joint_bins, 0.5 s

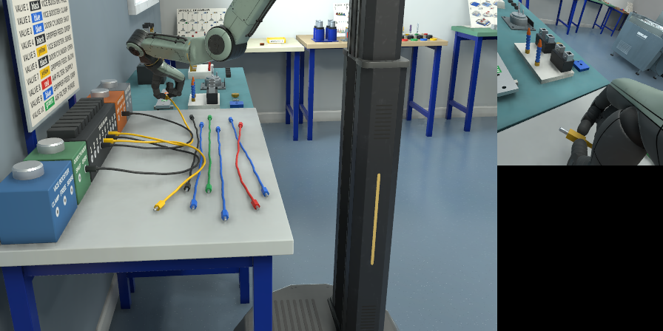R joints 35 31 62 -39 -95 115, 500 -464 917, 14 -21 -97, -84 -54 -1, 0, tips 22 41 129, 24 68 131, 8 53 78, -14 51 70. Torso joints 768. Base. Camera 275 1443 1357, -3 -94 -35, -100 4 -1

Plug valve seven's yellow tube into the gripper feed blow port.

125 102 198 138 133 49 0 129 130 127 129 125 127 128 128 128 128 128 128 128 128 128 128
